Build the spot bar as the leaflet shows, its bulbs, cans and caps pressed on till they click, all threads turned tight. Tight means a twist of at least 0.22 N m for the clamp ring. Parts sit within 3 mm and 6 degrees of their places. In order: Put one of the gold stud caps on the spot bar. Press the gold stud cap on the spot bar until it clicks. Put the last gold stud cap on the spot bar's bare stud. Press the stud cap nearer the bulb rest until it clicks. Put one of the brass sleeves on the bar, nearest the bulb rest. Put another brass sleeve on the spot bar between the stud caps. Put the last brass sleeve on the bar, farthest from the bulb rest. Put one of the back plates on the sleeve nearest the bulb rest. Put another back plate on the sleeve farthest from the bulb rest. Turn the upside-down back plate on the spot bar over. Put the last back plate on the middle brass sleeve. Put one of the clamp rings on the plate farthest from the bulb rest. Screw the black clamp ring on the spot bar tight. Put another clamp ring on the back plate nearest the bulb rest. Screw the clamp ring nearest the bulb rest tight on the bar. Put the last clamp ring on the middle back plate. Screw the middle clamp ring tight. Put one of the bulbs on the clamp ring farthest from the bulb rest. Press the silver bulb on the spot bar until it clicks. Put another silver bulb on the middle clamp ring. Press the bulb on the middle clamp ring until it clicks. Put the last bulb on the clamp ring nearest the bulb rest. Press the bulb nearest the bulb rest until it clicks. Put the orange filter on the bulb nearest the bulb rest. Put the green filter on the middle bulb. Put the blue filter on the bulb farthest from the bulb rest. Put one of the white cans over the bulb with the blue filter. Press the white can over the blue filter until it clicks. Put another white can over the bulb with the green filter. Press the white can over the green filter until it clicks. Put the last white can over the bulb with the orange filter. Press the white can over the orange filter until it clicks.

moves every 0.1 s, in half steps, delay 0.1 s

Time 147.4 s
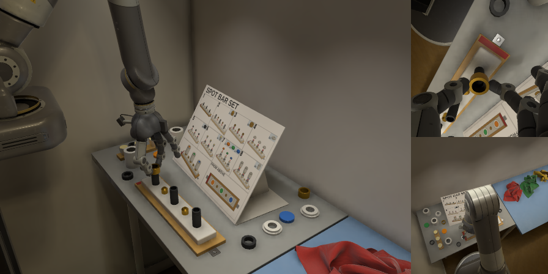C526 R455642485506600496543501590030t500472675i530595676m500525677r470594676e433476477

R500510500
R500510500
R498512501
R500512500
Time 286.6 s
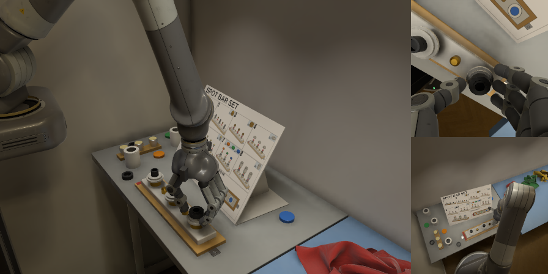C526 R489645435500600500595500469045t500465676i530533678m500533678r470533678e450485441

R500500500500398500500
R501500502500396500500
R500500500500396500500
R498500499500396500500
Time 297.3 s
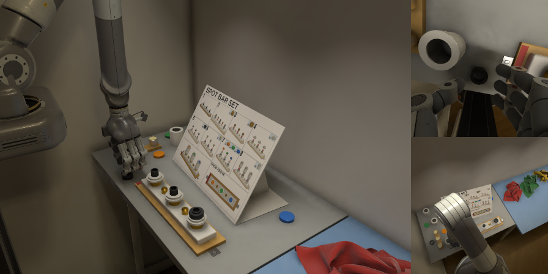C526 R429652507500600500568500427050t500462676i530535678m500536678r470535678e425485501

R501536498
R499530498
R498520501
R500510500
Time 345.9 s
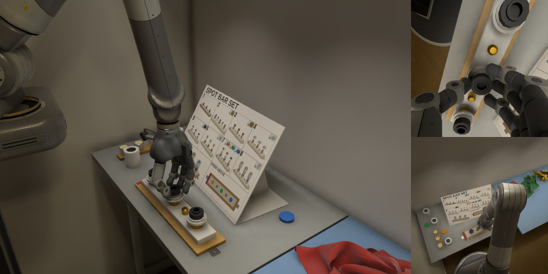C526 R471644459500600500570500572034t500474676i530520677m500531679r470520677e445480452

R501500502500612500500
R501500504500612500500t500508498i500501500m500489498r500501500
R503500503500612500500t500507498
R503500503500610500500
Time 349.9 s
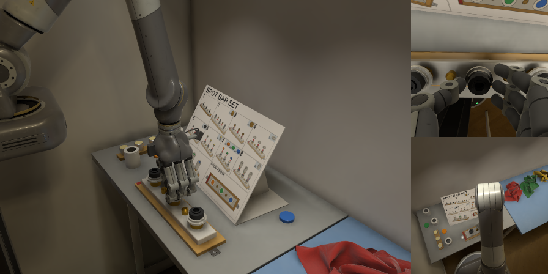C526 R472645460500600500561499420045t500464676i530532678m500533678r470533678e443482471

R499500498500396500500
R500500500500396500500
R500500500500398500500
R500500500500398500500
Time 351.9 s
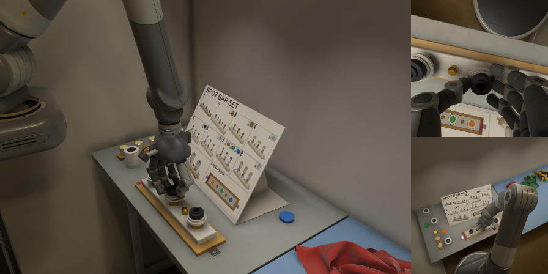C526 R473645459500600500432500573035t500472676i530525678m500531678r470525678e446482442

R500500500500516500500t500522491i500490496m500486496r500489496
R498500501500544500500t500520492r500491497
R496500501500572500500t500520492i500492498m500483495r500492498
R496498501500596500500t500519493i500496500r500496500
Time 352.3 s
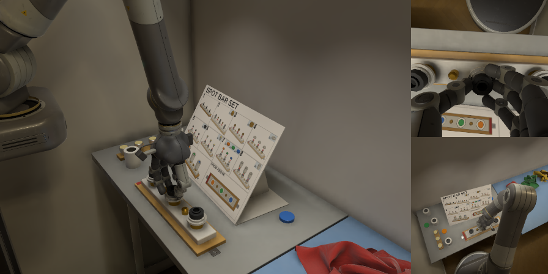C526 R473645459500600500451500587030t500477674i530516674m500531678r470515674e446482443

R497498503500610500500t500517494m500482496
R497500503500614500500t500515495i500501501m500485497r500501501
R497500505500614500500t500511496i500503501m500487497r500503501
R499500504500614500500t500507498i500505502m500488498r500505502
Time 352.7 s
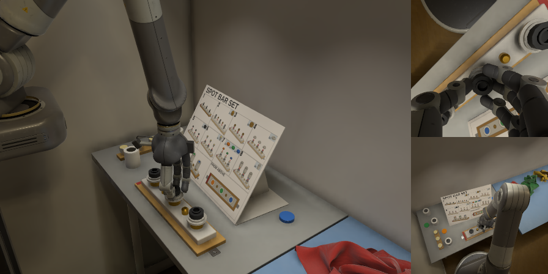C526 R472645459500600500530500595030t500477674i530514675m500531678r470513675e446481449

R499500504500614500500t500504499i500506502m500490498r500506502
R501500504500614500500t500503499m500491498r500506501
R501500504498614501500t500502499i500504501m500492498r500504501
R503500503498612501500m500492498
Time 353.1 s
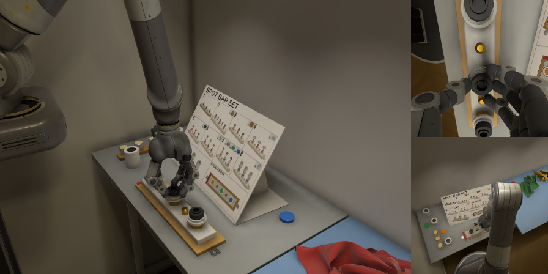C526 R471645459500600500593500537032t500475675i530519677m500530678r470519677e445481455

R502500501500612500500t500506498i500501500m500491498
R501500502500612500500t500511496i500497499m500490497r500497499
R501500502500610500500t500518494i500494498m500487497r500494498
R502500501499612498500t500522491i500492497m500484495r500491497
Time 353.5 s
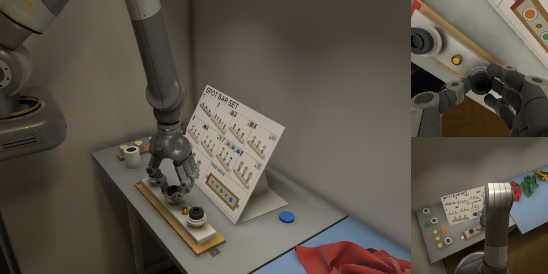C526 R471645460499600500588501453031t500475675i530520677m500529678r470519677e444481463

R502500499499612498500
R504500499500610500500t500522492i500495499m500481495r500495499
R503500497500610500500t500521492
R503500495500612500500m500480495
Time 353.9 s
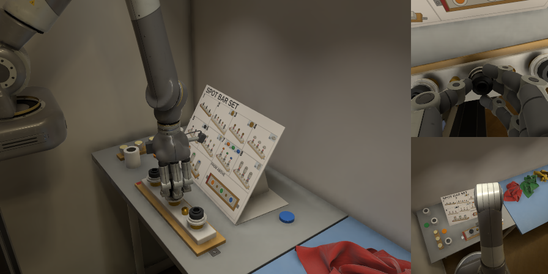C526 R472645461500600500521500402030t500477675i530512674m500530678r470512674e443482471

R503500495500612500500
R502500493501612502500m500479494
R500500494501612502500
R498500494498612501500
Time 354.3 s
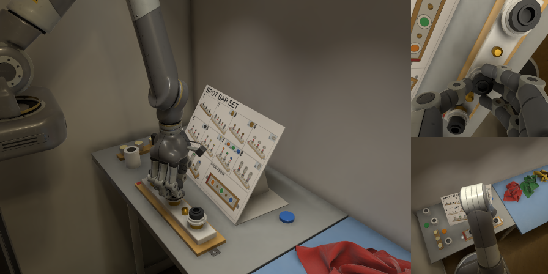C526 R473645461500600501439500421030t500477675i530511674m500531679r470511674e441485483

R498500494498598501500
R496500495500574500500
R494500495500560500500
R494500495500556500500
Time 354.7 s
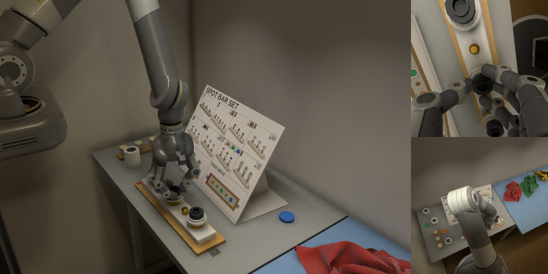C526 R473645460500600500403500478030t500478675i530511674m500531679r470511674e438490494

R495500497500556500500
R493500498500554500500
R493500498500554500500
R494500500500556500500
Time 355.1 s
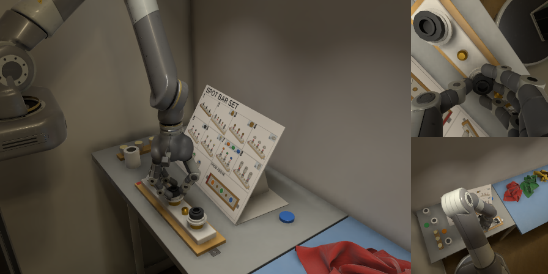C526 R473645459500600500402500521030t500478675i530511674m500531679r470511674e437493499

R494500500500556500500
R494500500500556500500
R494500500501544502500
R494500500501522502500
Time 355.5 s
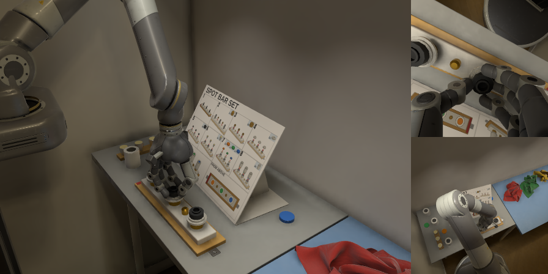C526 R473645459500600500419500558030t500478675i530511674m500531679r470511674e436496504

hold
hold
R500500500500500500500
Ri500499500m500477493
Rt500521492i500498500m500474493r500498500
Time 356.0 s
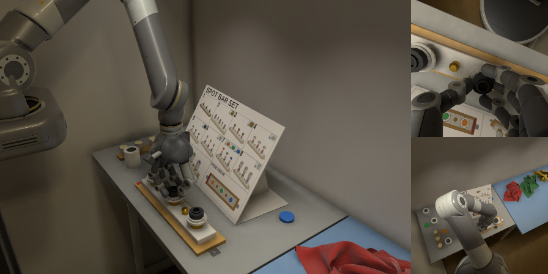C526 R474645459500600500421500562031t500478675i530511674m500532679r470511674e436497505

hold
R500500500500500500500
hold
hold
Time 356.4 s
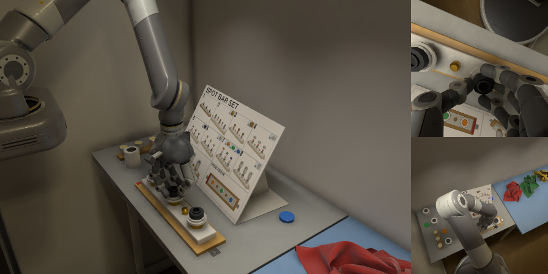C526 R474645459500600501421499561030t500479675i530510674m500533679r470509674e436497505

Rm500472492
Rt500518492m500474492
Rt500509497m500487497
Rt500499500m500500501
Rt500498500i500502500m500502500r500502500
Rt500498500i500504500m500503500r500503500
Rt500497499i500505500m500504499r500505500
Rt500491500i500517502m500507499r500515502
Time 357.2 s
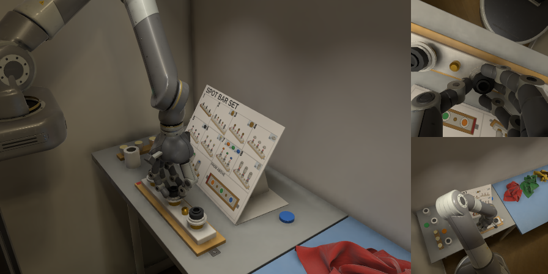C526 R474645459500600500421500561036t500476675i530511674m500536680r470511674e436497505

Rt500483500i500526503m500509499r500522503
Rt500487501i500523503m500505499r500520503
Ri500512502m500499499r500513502
Rm500495499r500507501
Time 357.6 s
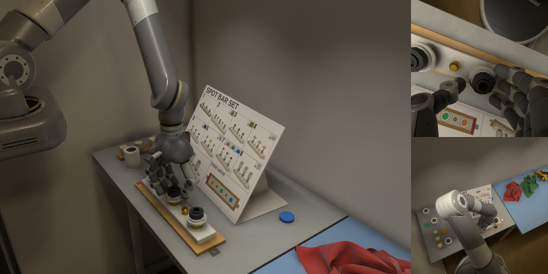C526 R474645459500600500421500562057t500463676i530535677m500543679r470532677e436497505

Rm500494500
hold
hold
R496488501m500499500
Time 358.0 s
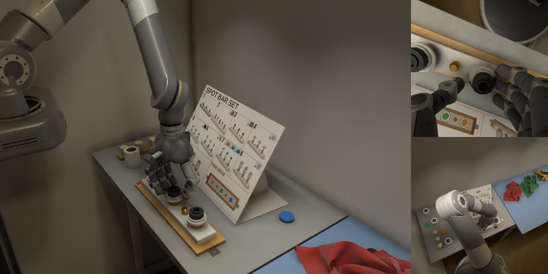C526 R474645459500600500421500562052t500462676i530537678m500537678r470536678e436497505

R492476502500502500500
R494464502
R496460501498498501500
R496472514498486501500
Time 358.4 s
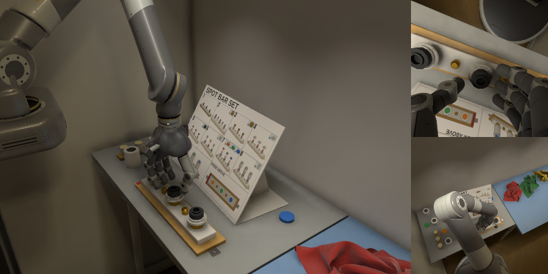C526 R473639459500600500422500562052t500462676i530536678m500537678r470536678e432494505

R492488531500472500500t500501500
R485498554500450500500t500505499i500498500m500497499r500498500
R478500575500430500500t500502500m500498500
R472500596500416500500t500506499i500497500m500496500r500497500
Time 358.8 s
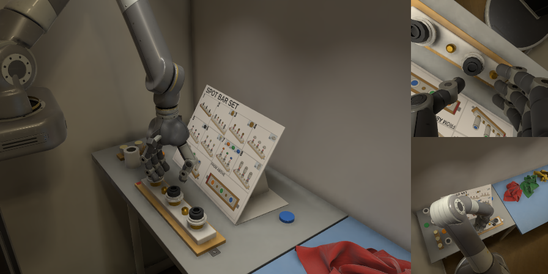C526 R470637468500600500407500536049t500464676i530536678m500536678r470535678e425489505

R466500606500410500500t500499500i500499500m500499500r500499500
R468500611500410500500
R468500611500410500500m500501500r500501500
R466500612501408502500
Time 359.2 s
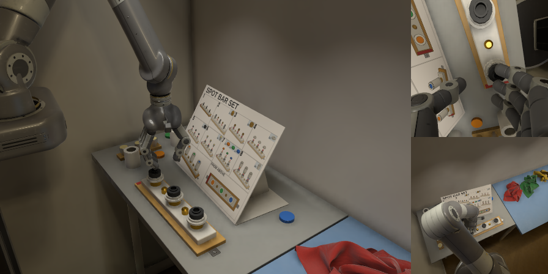C526 R463637492500600500405500469046t500464675i530534678m500534678r470534678e414484507

R466500612501408502500
R468498611502410499500
R468498611502410499500
R468500611502410501500
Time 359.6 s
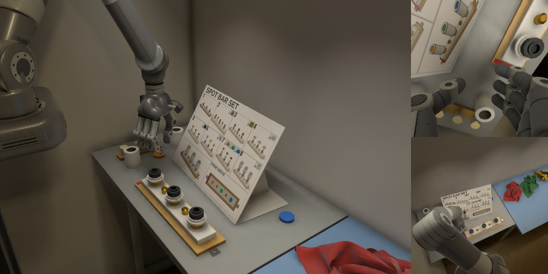C526 R456637517500600500449500414047t500464676i530534678m500534678r470534678e405483510

R468502611501408502500
R467504609500408500500
R467510609502410499500
R472522596502418501500
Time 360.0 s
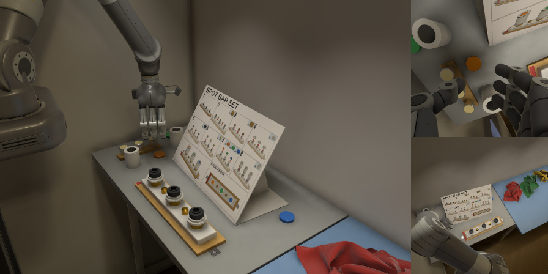C526 R449637542500600499519499402048t500464676i530534678m500534678r470534678e401486515

R479532577502428501500
R486532552502450499500
R491522532502470499500
R496510514502486499500
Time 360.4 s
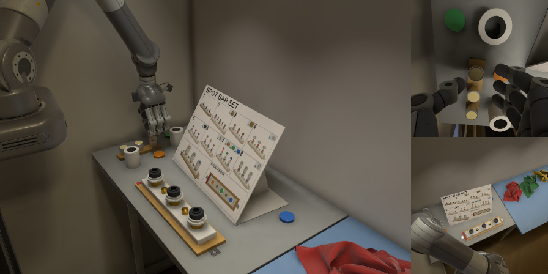C526 R444644557500600499562499422048t500464676i530534678m500534678r470534678e402492520

hold
hold
hold
R500508500
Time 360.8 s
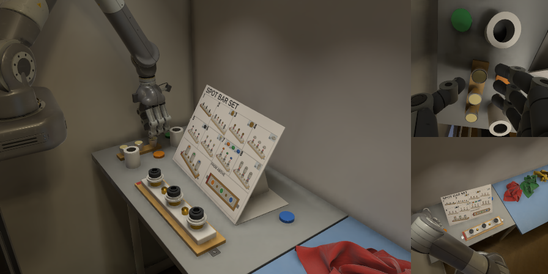C526 R444644559500600500565500424048t500464676i530534678m500534678r470534678e403494521

R500518500
R499532498
R501542498
R501536498
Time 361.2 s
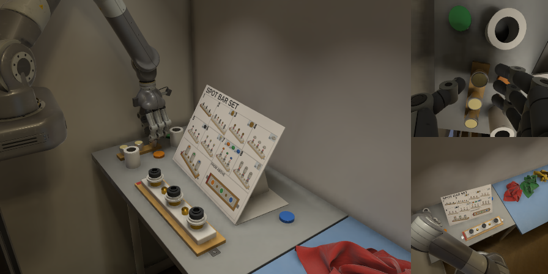C526 R444650558500600500565500424048t500464676i530534678m500534678r470534678e404496523

R500524500
hold
R500502500
hold
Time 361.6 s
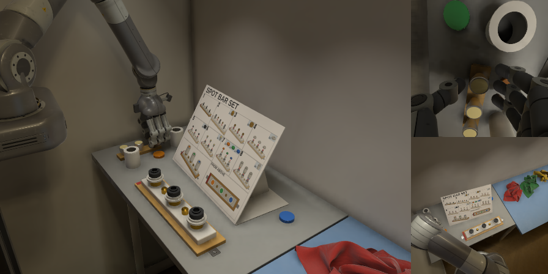C526 R444654558500600500565500424048t500464676i530534678m500534678r470534678e406500525

Rt500504500i500496500m500496500r500496500
Rt500511500i500488500m500488500r500488500
Rt500511500
Rt500501500i500499500m500499500r500499500
Rt500503499i500500499m500499499r500500499
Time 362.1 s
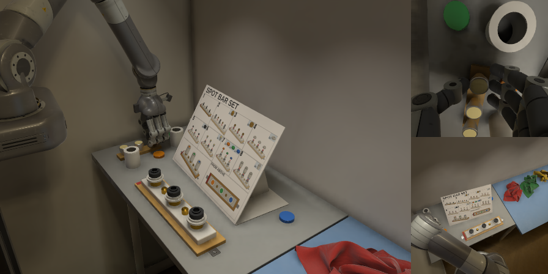C526 R444654558500600500565500424031t500471676i530524678m500526678r470525678e406500525

Rt500505498i500499499m500497499r500499499
Rt500507498i500496499r500496499
Rm500496499
Rm500495499
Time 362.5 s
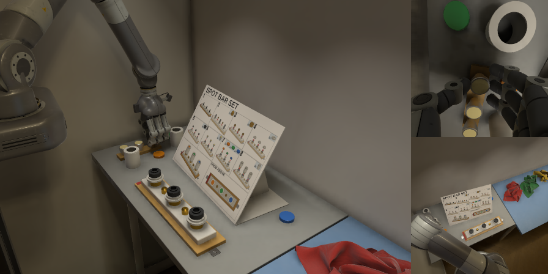C526 R444654558500600500565500424030t500473675i530524677m500527678r470524677e406500525

hold
hold
R499488498
R499472498
R500448500
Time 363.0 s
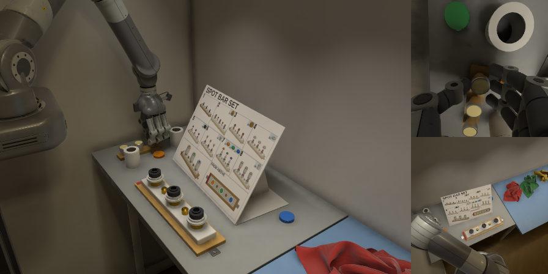C526 R444652558500600500565500424030t500474675i530523677m500527678r470523677e406499524

R501428498
R506416486m500494498e485444456
R512414469
R521430444
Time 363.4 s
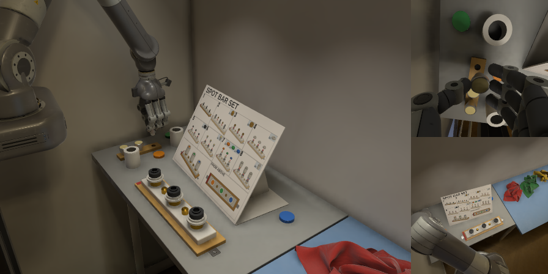C526 R445636556501600501565500424029t500474675i530523677m500526678r470523677e402489517

R528452423
R535476405t500504500m500495499
R540492393
R541498390
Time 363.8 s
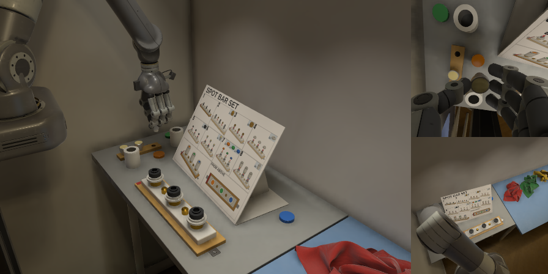C526 R452627538501600501565500424029t500474675i530523677m500526678r470523677e404478505

R540500388t500504499i500499500m500494498r500499500
R540500388498498501500m500493498
R541500390
R541500390i500499500r500499500
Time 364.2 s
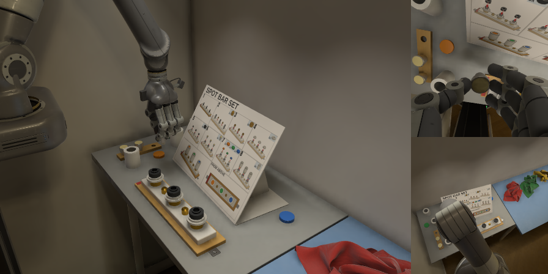C526 R461627513500600501566500424029t500474675i530522677m500526678r470522677e412474494

R541500390
R539500391
R540500388
R541500390
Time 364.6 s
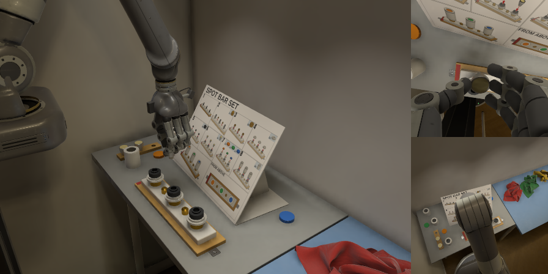C526 R469627488500600501566500424029t500474675i530521677m500526678r470522677e421472482

R539500391
R539500391
R541500390
R541500390500498500500
